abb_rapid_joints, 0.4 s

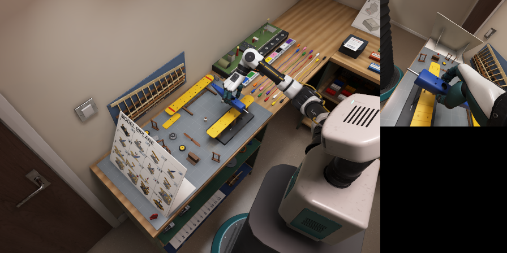R joints 24 53 84 95 -98 -56, 429 -415 1040, -10 16 -98, 43 90 10, 29, tips 15 24 124, 23 68 126, 6 68 125, -10 43 56, -22 42 51. Torso joints 449. Base. Camera 153 414 2071, 31 -48 -82, -87 -49 -4
MoveAbsJ [24.0,53.2,84.1,94.5,-97.9,-55.8], vmax, fine, tool0;
g_MoveTo 29.0;
Set_thumb [14.6,23.9,124.1];
Set_index [23.0,67.6,125.6];
Set_middle [6.3,68.1,125.1];
Set_ring [-10.1,42.9,55.8];
Set_little [-22.1,42.4,50.8];
Set_torso [449.5];
Set_base [0.0,0.0,0.0];

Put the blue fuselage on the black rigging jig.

MoveAbsJ [22.6,51.0,80.8,97.5,-96.4,-70.5], vmax, fine, tool0;
g_MoveTo 14.5;
Set_thumb [17.1,46.5,117.8];
Set_index [21.6,55.1,122.3];
Set_middle [5.6,58.0,121.4];
Set_ring [-10.2,43.2,55.7];
Set_little [-21.7,42.4,50.7];
